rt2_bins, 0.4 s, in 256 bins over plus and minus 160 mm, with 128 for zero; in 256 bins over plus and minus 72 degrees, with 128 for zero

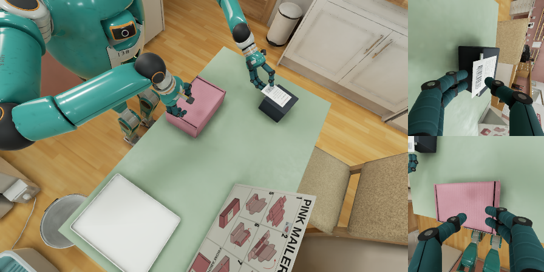R 468 -97 149, 17 38 -91, 7 -93 -37, 33, tips 0 -26 145, 12 24 147, -12 24 147. L 672 236 84, 80 -16 -57, 56 -10 82, 30, tips 0 24 146, 12 -23 147, -12 -22 147. Base. Camera 684 -423 717, -15 41 -90, 84 53 10

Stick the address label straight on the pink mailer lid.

0 128 128 128 128 128 128 189 128 128 128 128 128 128 128 128 128 128 128 128 128 128 128 239 128 121 127 128 136 127 128 135 127 128 128 128
